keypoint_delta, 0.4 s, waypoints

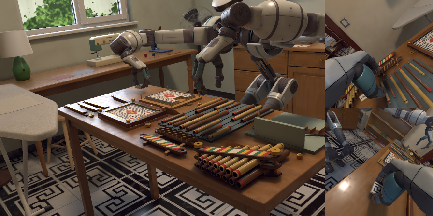R -165 420 1777, -1 100 1, 76 1 -65, 46, tips 22 24 153, 30 90 154, 6 90 154. L 138 288 1094, 0 100 0, 83 0 56, 58, tips 22 -19 153, 30 -97 155, 6 -97 155. Base. Camera 1265, -3 31 95, 99 10 0

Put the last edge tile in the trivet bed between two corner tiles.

R590481374513501492487500506t500511499i500494499m500496499 L500501499497499498504499503t500500500i500500500m500500500 B500500500
